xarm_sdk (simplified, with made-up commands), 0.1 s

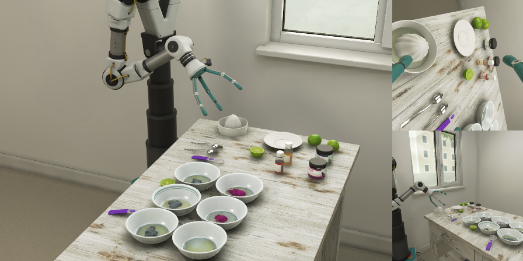R 472 -128 152, 75 7 -66, 57 -58 58, 175, tips 0 -96 200, 83 48 200, -83 48 200. Camera 1860 -1783 1064, -61 66 -43, 74 67 -1
arm.set_servo_cartesian([472.1, -128.0, 152.1, 138.7, -28.3, 67.0])
arm.set_gripper_position(850)
arm.move_thumb(0.0, -96.2, 199.6)
arm.move_index(83.2, 48.0, 199.6)
arm.move_middle(-83.3, 48.0, 199.6)

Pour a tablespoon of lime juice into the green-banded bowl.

arm.set_servo_cartesian([439.6, -76.7, 134.7, 151.9, -32.2, 59.8])
arm.move_index(83.2, 47.9, 199.6)
arm.move_middle(-83.2, 48.0, 199.6)
